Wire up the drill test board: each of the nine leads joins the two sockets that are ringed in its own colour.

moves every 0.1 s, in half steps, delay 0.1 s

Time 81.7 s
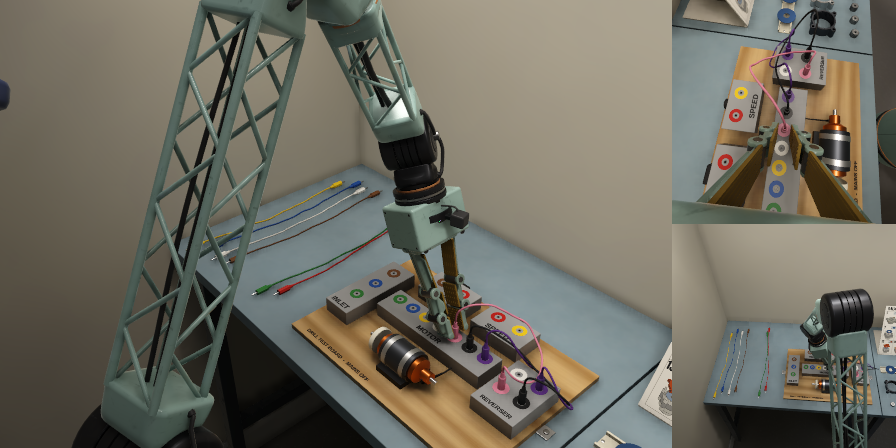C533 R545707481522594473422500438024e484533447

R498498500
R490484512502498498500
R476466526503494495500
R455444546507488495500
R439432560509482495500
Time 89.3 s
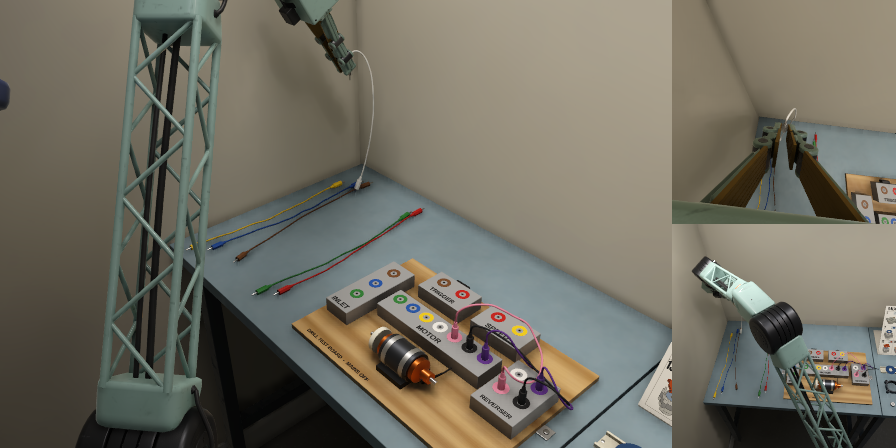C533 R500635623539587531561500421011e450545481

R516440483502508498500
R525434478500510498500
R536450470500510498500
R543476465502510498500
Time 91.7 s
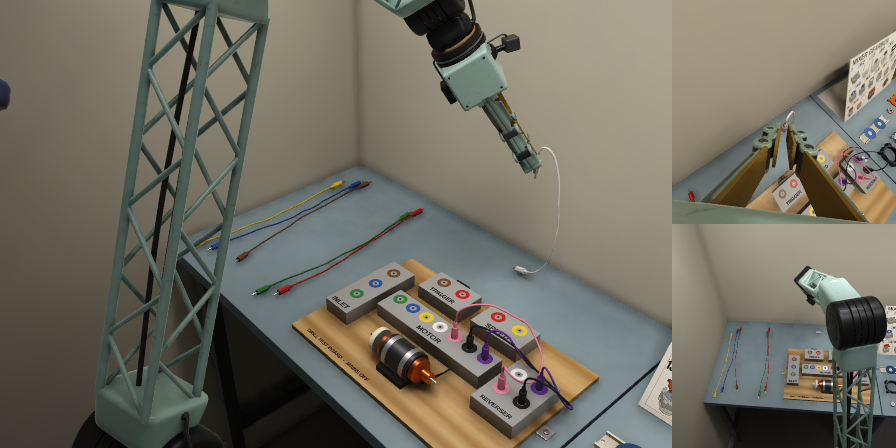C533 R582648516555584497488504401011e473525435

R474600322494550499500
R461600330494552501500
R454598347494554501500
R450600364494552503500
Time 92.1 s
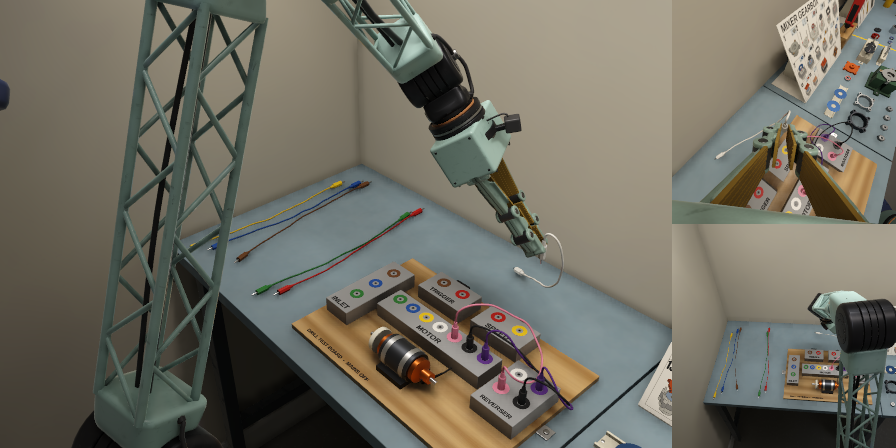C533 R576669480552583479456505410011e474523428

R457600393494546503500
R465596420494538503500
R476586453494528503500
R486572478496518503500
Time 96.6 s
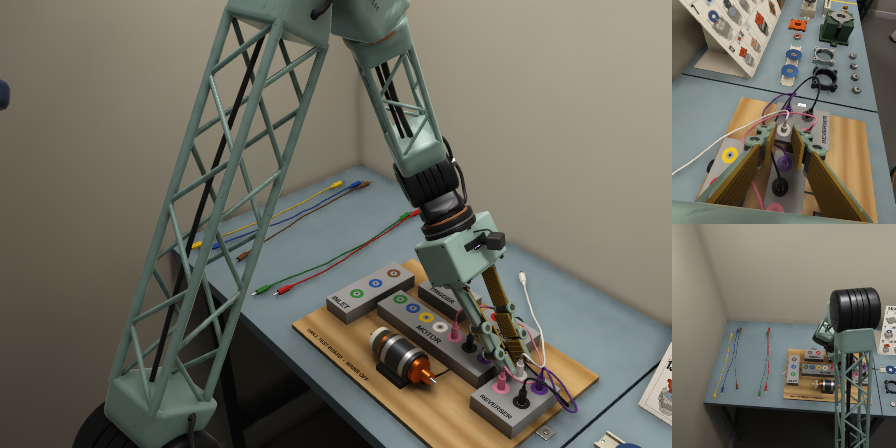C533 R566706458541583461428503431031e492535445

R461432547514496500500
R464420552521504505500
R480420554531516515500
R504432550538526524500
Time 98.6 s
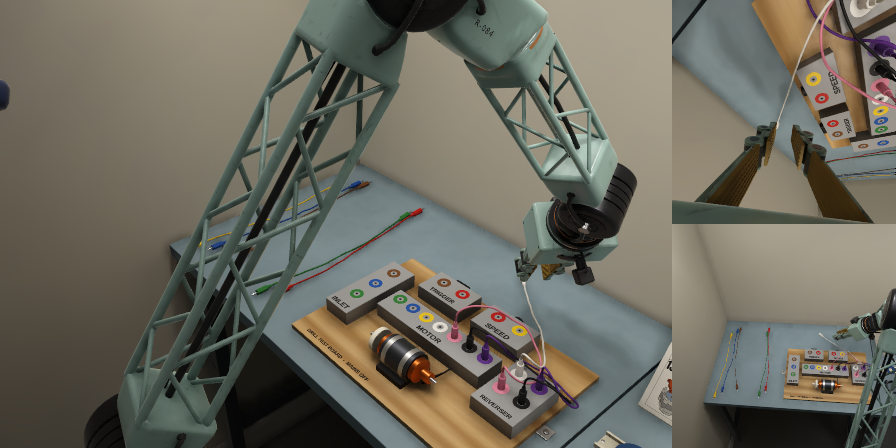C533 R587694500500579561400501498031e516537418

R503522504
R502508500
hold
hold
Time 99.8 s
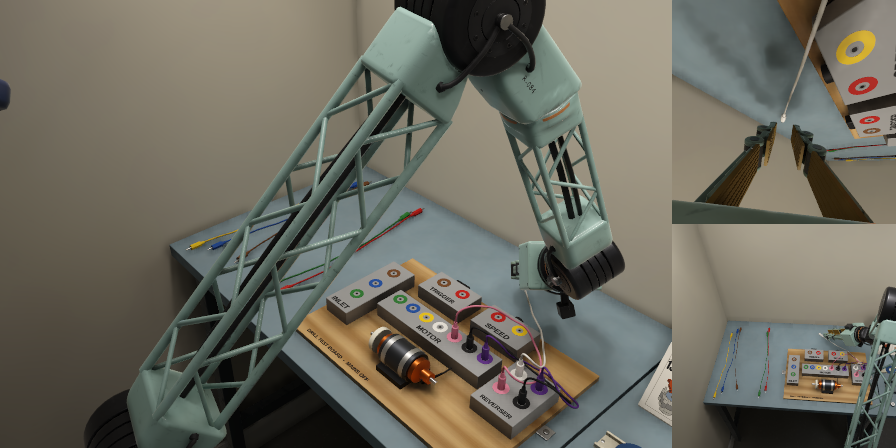C533 R589708518504561579400499505031e533551426

R505552548514502496500
R505542532506500499500
R501530518
R499516506
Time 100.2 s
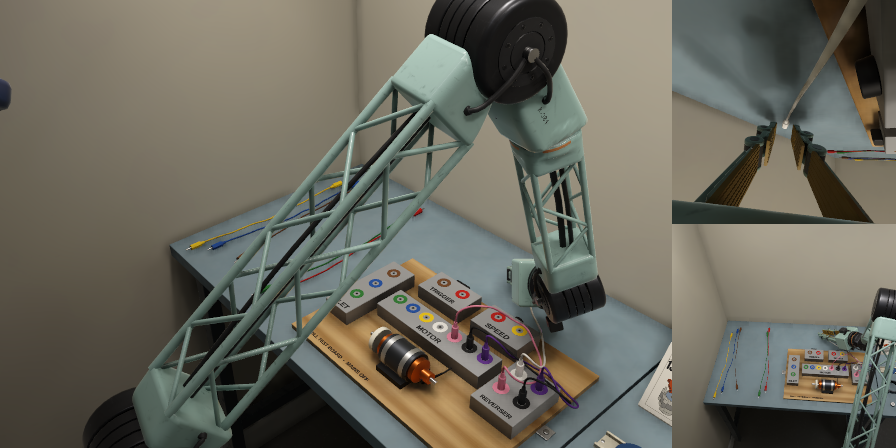C533 R591718527506555584400500507031e543563435

R500506502500500500500
hold
hold
R500502500500500500469
hold
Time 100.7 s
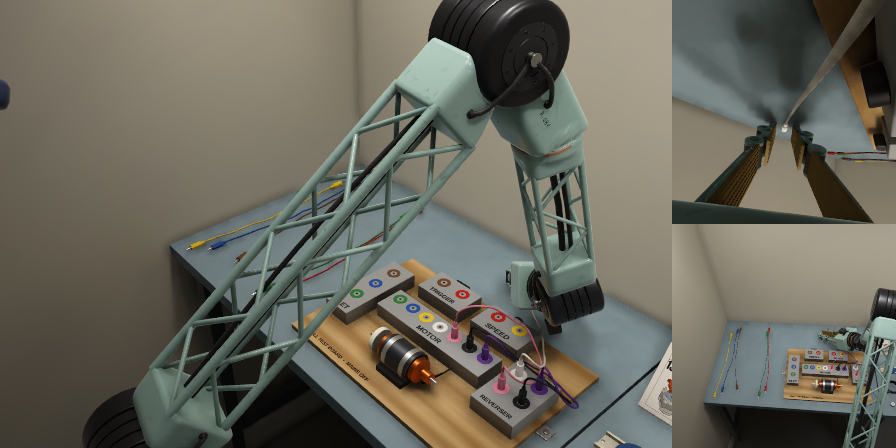C533 R591719527506554584400500507031e544564436

R500500500
hold
hold
hold
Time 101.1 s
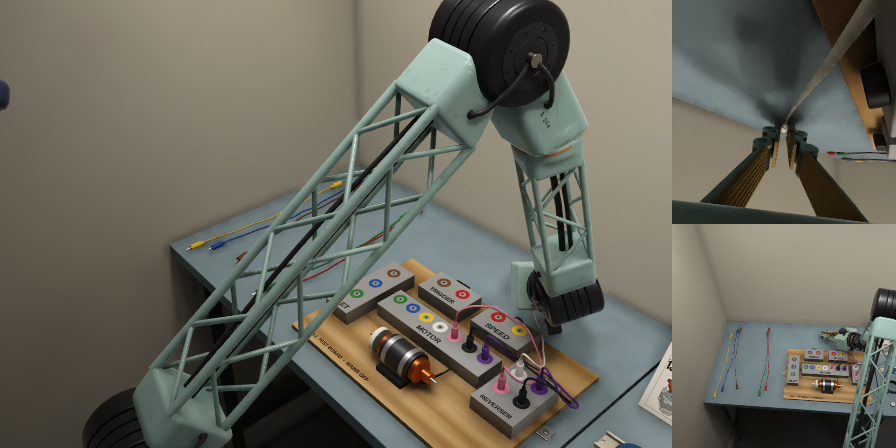C533 R590719527506554584400500507012e544564436

hold
hold
R495474497502500498500
R491446491
R472422474498492502500
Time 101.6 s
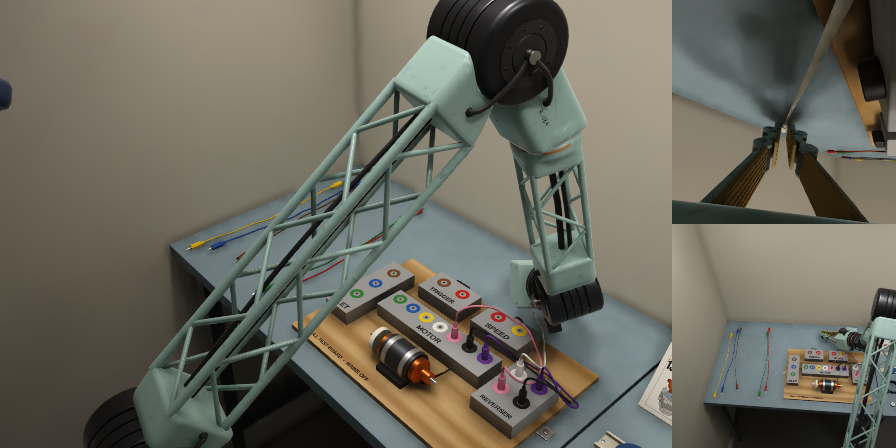C533 R590716527507554584400501507011e543563435

R456418462493482509500
R448428453488474516500
R448446455481470519500
R453460459474468516500
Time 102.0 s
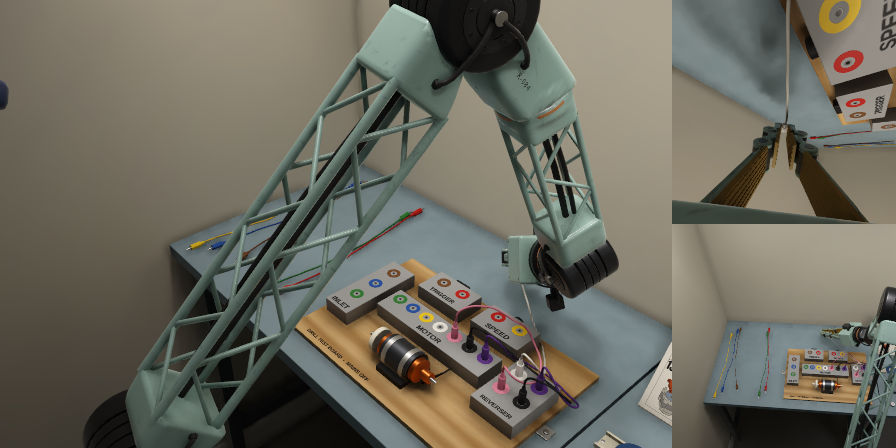C533 R581700519494558581400495496011e532550427

R456462464469468509500
R459464470462470504500
R458462474457470499500
R458462478452472491500
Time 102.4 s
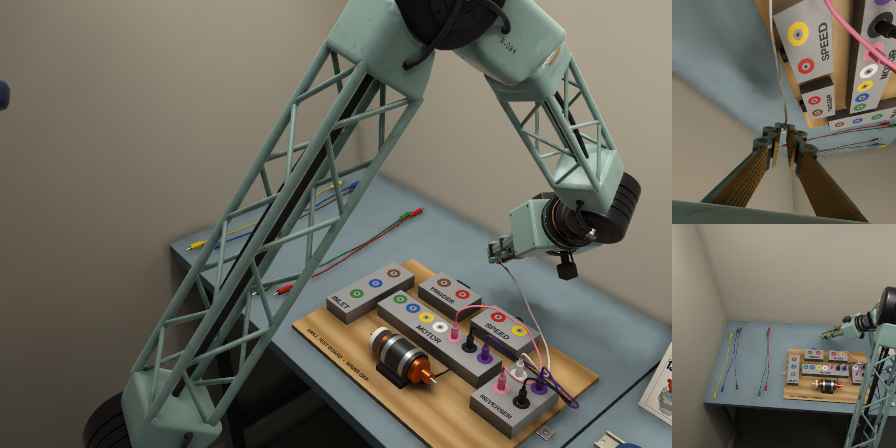C533 R572692512475574563403486478011e523543424

R454464481449474486500
R451464483448476480500
R449464484448478476500
R447466484449480472500
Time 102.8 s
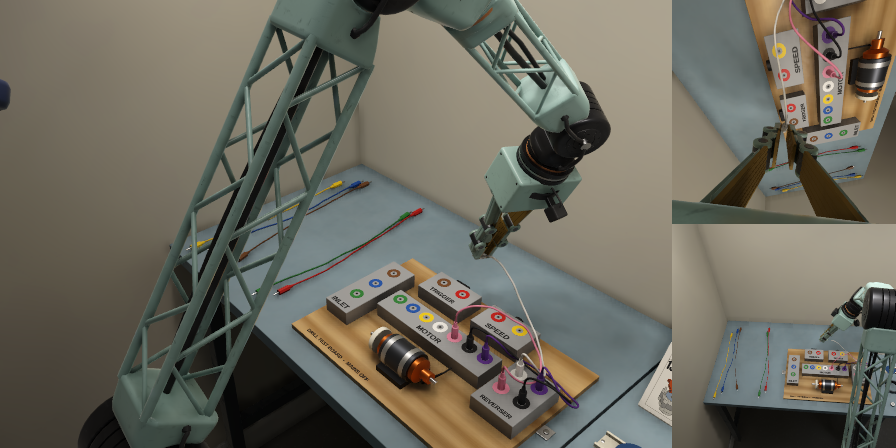C533 R562684508476592530407487466011e507535429

R447470484450482467500
R447474482454482465500
R446482478458482464500
R445488472460482464500
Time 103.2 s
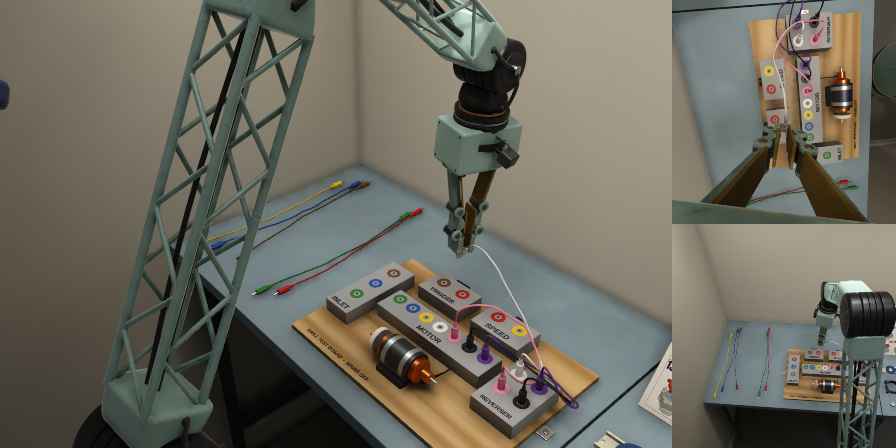C533 R550678504497600497410496457011e488529435

R448500464460482464500
R452518449459480460500
R459542446458480462500
R474574453461482474500
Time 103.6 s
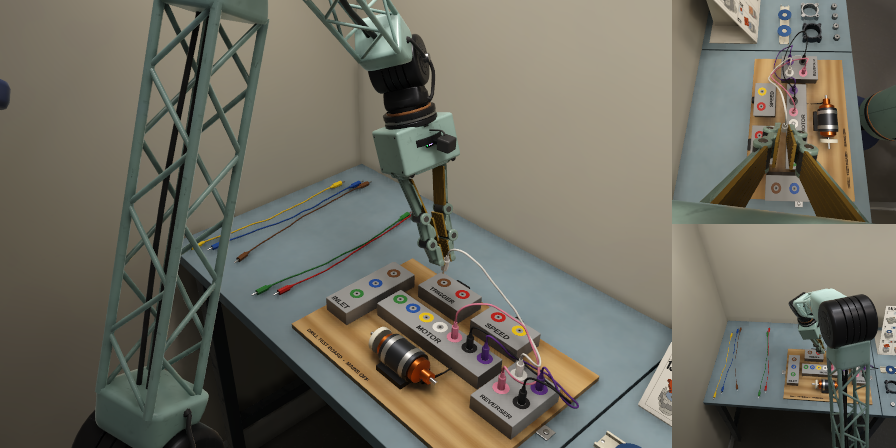C533 R540680495525593472417506445011e473526440

R491592469465488485500
R500584484475494498500
R499556496488498502500
R500526500
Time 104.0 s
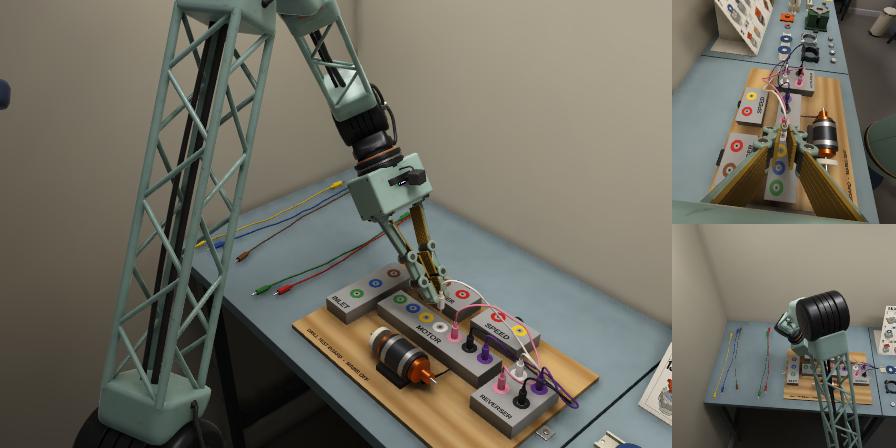C533 R537696489536582455422501438011e473535458

hold
hold
R500498500500500500500
R500500500
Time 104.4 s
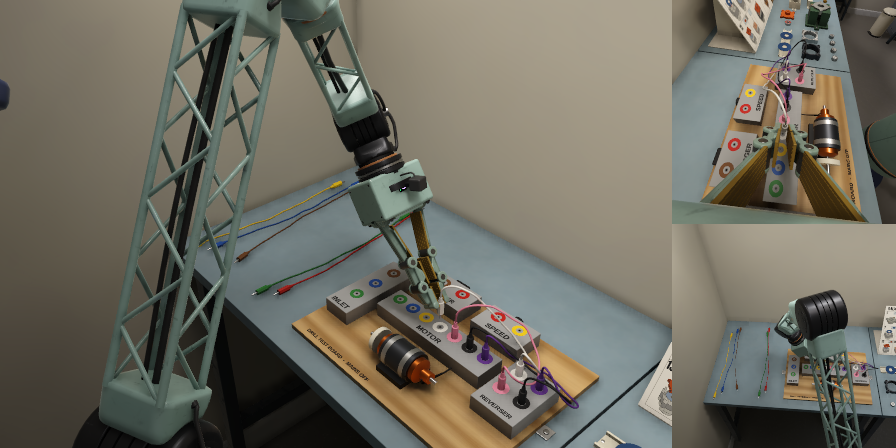C533 R537698489536582456422500438011e475537461

hold
hold
hold
R500514500
R500528500
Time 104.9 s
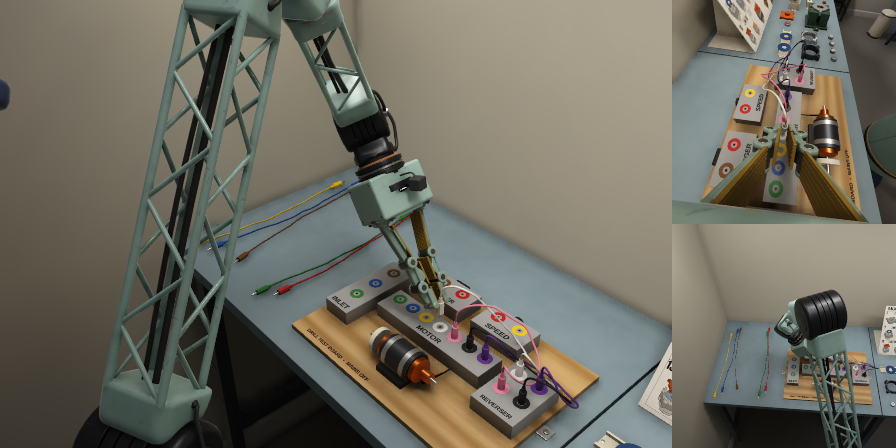C533 R537698489536582455422500438011e475537461

R502534502
R500526500
R498516500
hold
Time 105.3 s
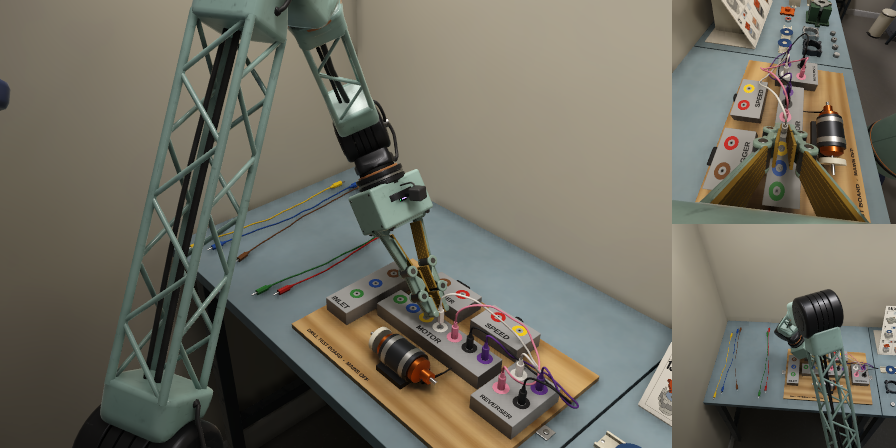C533 R538704490536581454422500438011e477540465

R500502500
hold
hold
R500510500
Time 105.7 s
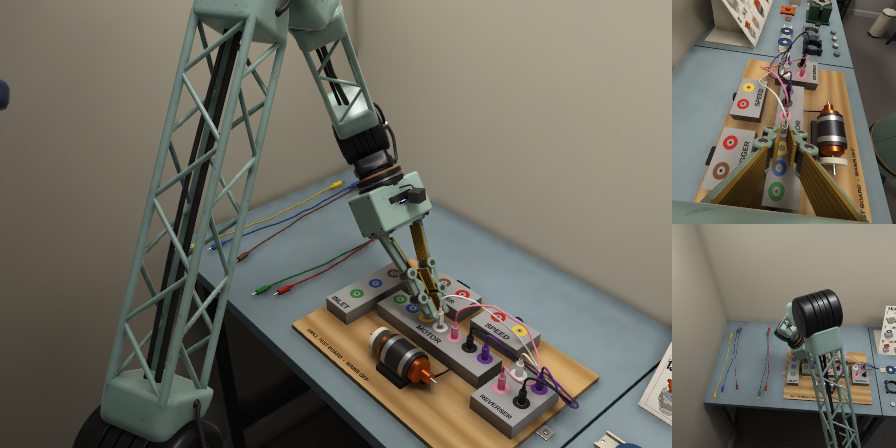C533 R537705490536581455422500438011e477540465

R500520500
R500526500
R498526500
hold
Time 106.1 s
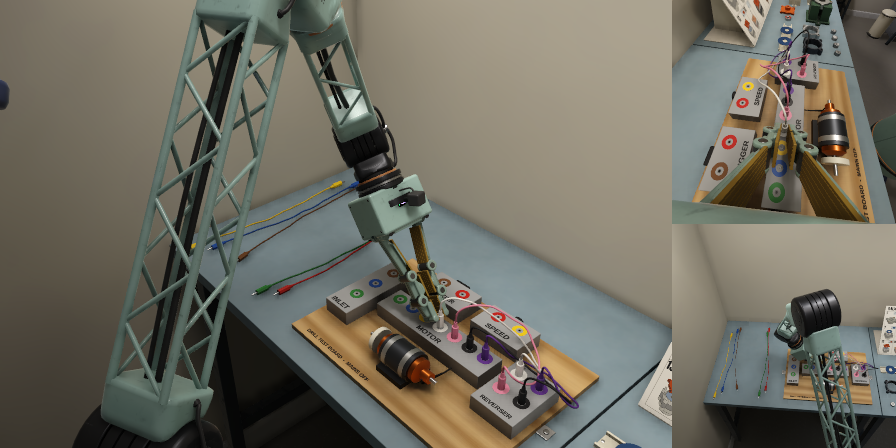C533 R537707489537581454422500438011e477541467

hold
R500506500505500505500
R500498500
R500496500
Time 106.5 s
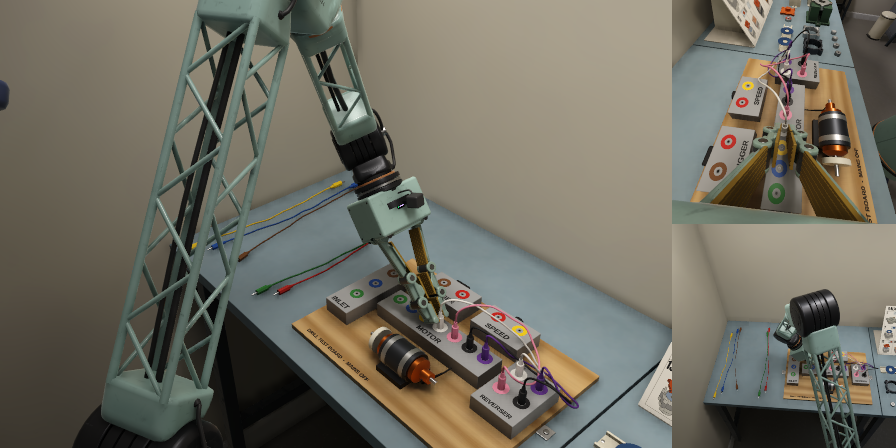C533 R538707489537581454422500438011e477542468

R498496500
hold
hold
R500500500
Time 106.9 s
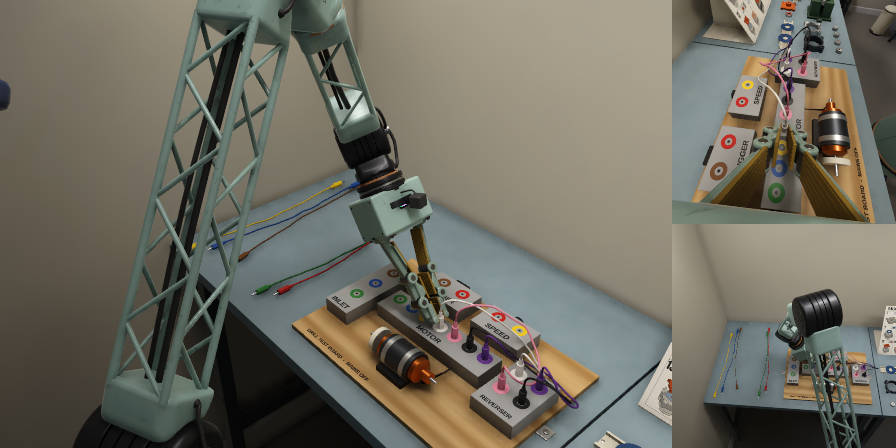C533 R538707489536582456422500437011e477541466

hold
hold
hold
R500500500500500500512
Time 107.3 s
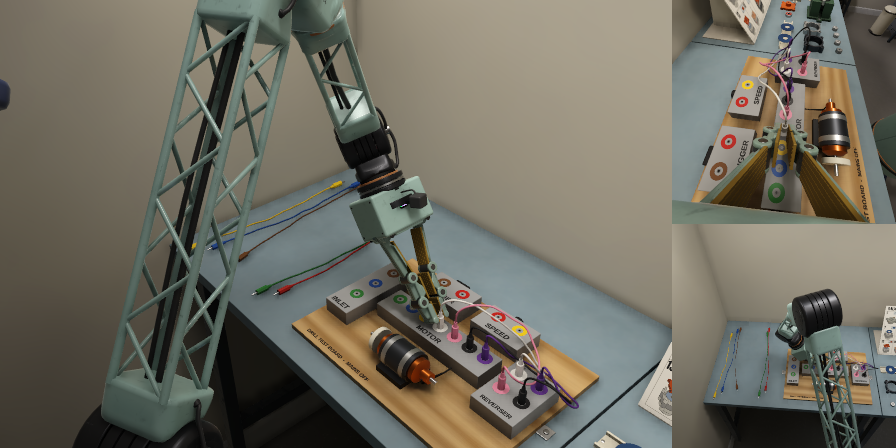C533 R538707489536582455422500438011e478541466

hold
hold
hold
hold
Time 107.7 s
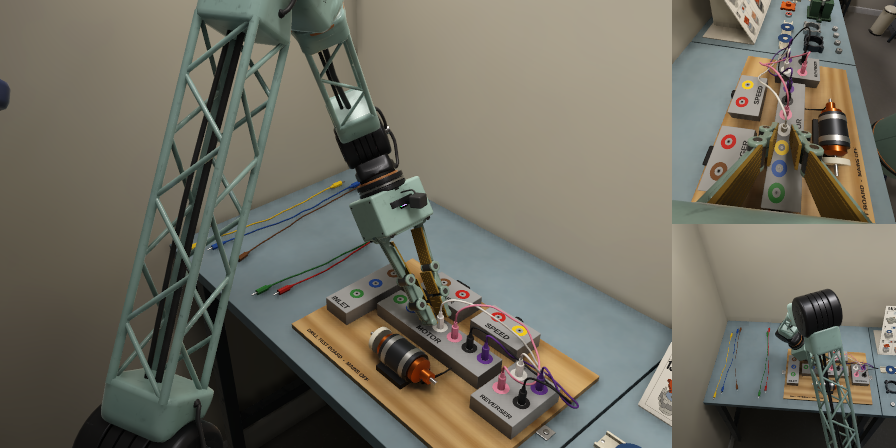C533 R538707489536582455422500438024e478541466

hold
R495492505502498500500
R481476519504496497500
R461454538506490497500
R442436558510486496500
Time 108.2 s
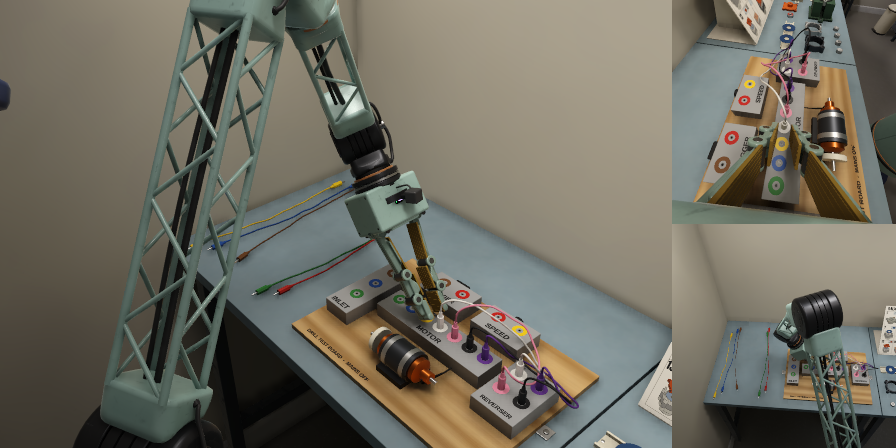C533 R535704492537582458423502436024e475539465

R426426568512482496500
R415426576510478500500
R405434582505474509500
R398446583499472518500
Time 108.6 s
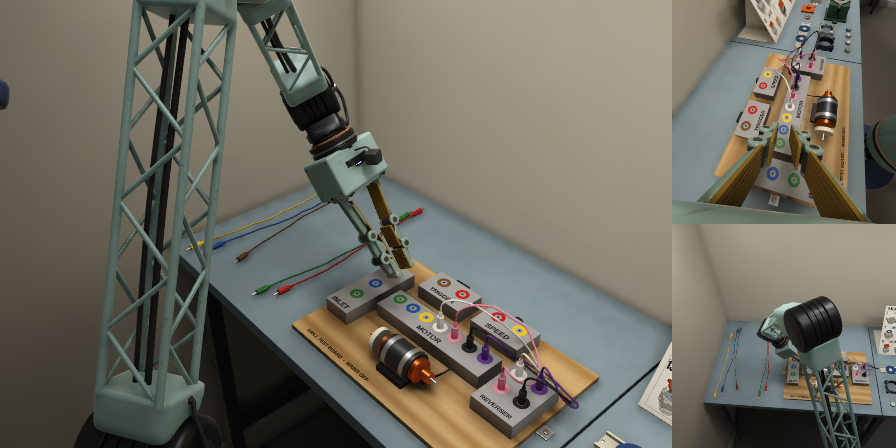C533 R519689507544584470434508426024e460531457

R392460586492470528500
R390474588487468534500
R388486588484466541500
R389496590483464549500
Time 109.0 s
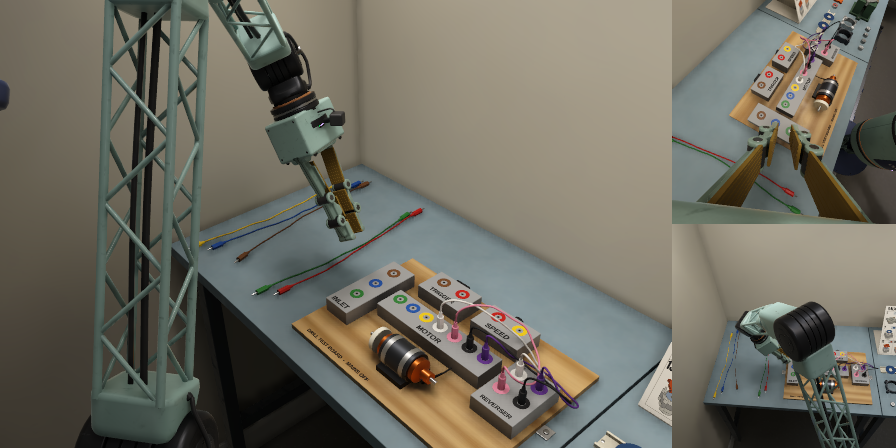C533 R497680525535590473452492412024e451530456

R389504590484462555500
R393512590487460561500
R392518588490458564500
R396526587494458568500
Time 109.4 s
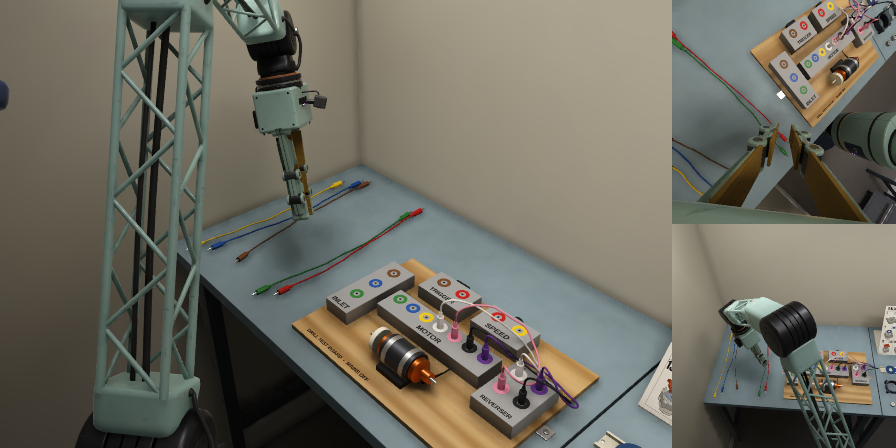C533 R473681543509595468486470406024e450537469

R396532587499458569500
R396536587503460570500
R397542589507460568500
R397550589510464565500
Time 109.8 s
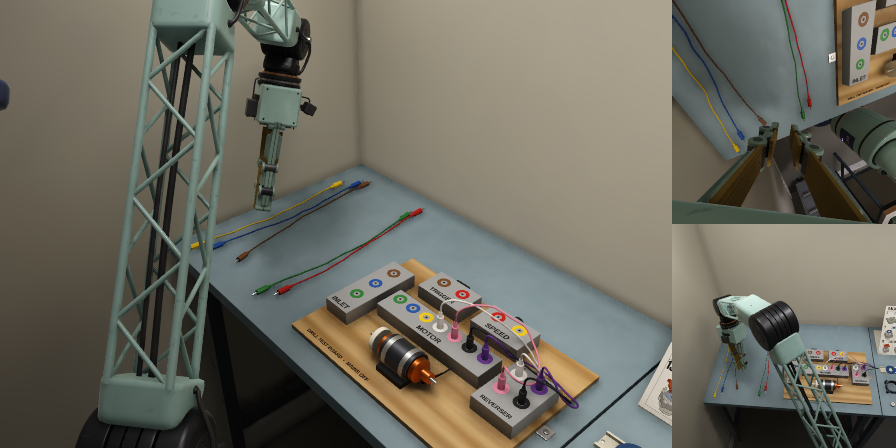C533 R451687561477590464530472409024e454551487

R400556587511468559500
R409562579512474549500
R425562564510480537500
R450556542508488527500
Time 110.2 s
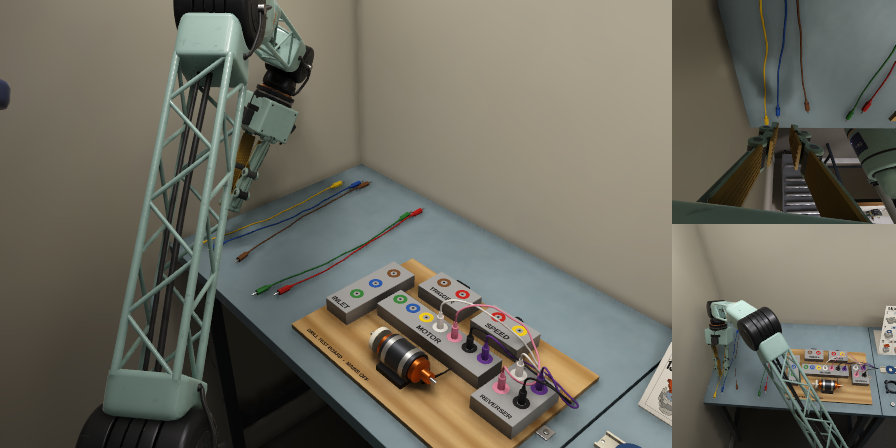C533 R432698578456580460558492419024e455571507

R475542522505496517500
R493522507
hold
hold
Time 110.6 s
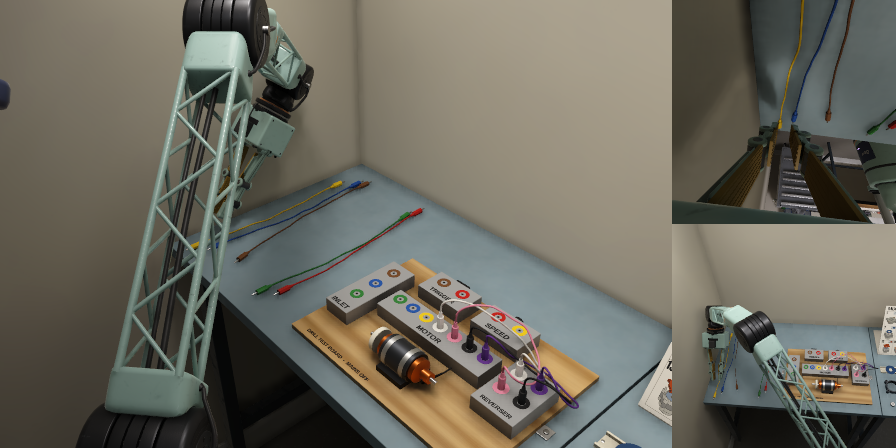C533 R426705583450576459562499422024e455581515

hold
hold
hold
R478512489493502509500
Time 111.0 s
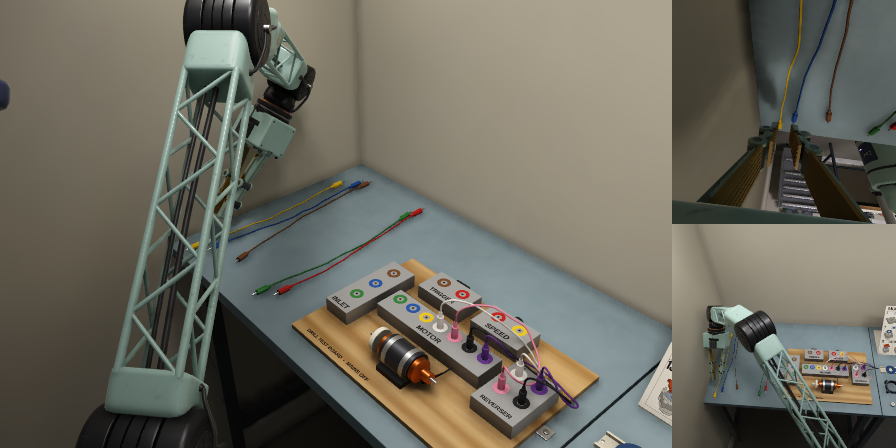C533 R427705583449577461561500421024e455581515

R454526475485502521500
R440550469479504532500
R445560470475506536500
R464560479480504525500
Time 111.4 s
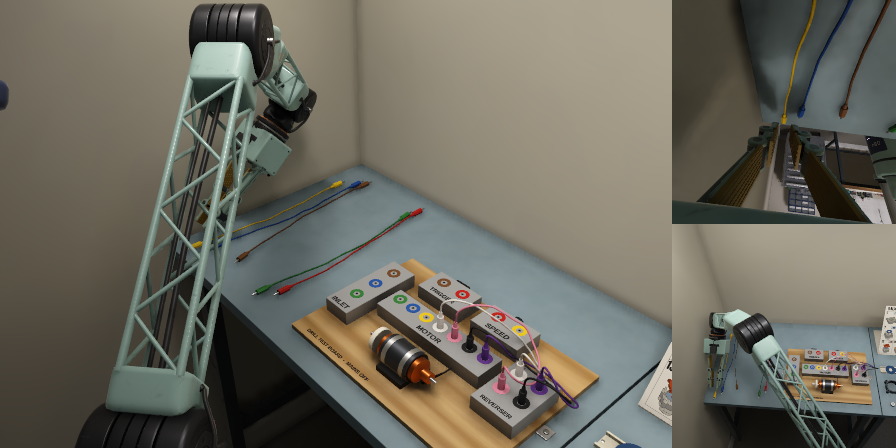C533 R417711578438564454560501420024e456588519

R480546487488502512500
R491522493
hold
hold
